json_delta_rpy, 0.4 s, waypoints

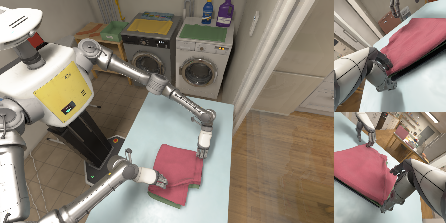R 589 -135 132, 7 2 -100, 97 22 7, 104, tips 9 -10 133, 25 111 135, 7 113 135, -11 113 132. L 763 133 52, 2 -14 -99, -18 97 -14, 45, tips 14 -20 134, 24 -82 135, 7 -81 135, -11 -82 131. Base. Camera 768 -300 986, -26 55 -80, 92 38 -4

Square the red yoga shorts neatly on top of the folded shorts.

{"right": {"position": {"x": 0.1, "y": -0.1, "z": -0.1}, "thumb": {"thumb_x": -0.5, "thumb_y": 0.3, "thumb_z": 0.1}, "index": {"index_x": -0.1, "index_y": 1.3, "index_z": -0.2}, "ring": {"ring_x": 0.0, "ring_y": 0.2, "ring_z": 0.0}}, "left": {"position": {"x": -2.9, "y": 0.1, "z": 28.6}, "rotation": {"roll": 0.1, "pitch": 0.0, "yaw": 0.0}, "thumb": {"thumb_x": -0.1, "thumb_y": -0.2, "thumb_z": 0.0}, "index": {"index_x": 0.0, "index_y": 0.0, "index_z": 0.2}, "middle": {"middle_x": 0.0, "middle_y": -0.6, "middle_z": 0.2}, "ring": {"ring_x": 0.0, "ring_y": -0.1, "ring_z": 0.0}}, "base": {"forward": 0.1, "left": 0.0, "turn_left": 0.0}}
